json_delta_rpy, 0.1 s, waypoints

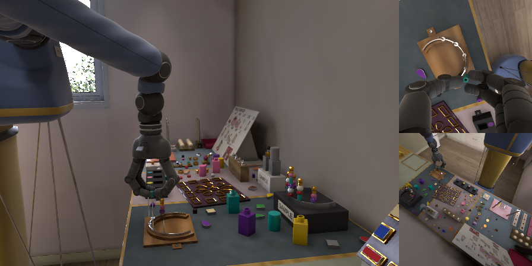R 457 -551 88, 0 -1 -100, -87 49 0, 3, tips 0 -15 159, 15 13 160, -15 9 159. Camera 384 -1392 393, 24 96 -15, 97 -24 -1

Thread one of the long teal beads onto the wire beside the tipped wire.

{"arm": {"position": {"x": 0.3, "y": 0.2, "z": -18.6}, "rotation": {"roll": 0.2, "pitch": -0.2, "yaw": 0.7}, "thumb": {"thumb_x": 0.0, "thumb_y": 0.0, "thumb_z": -0.4}, "index": {"index_x": 0.0, "index_y": -1.0, "index_z": -0.1}, "middle": {"middle_x": 0.0, "middle_y": 0.5, "middle_z": 0.1}}}
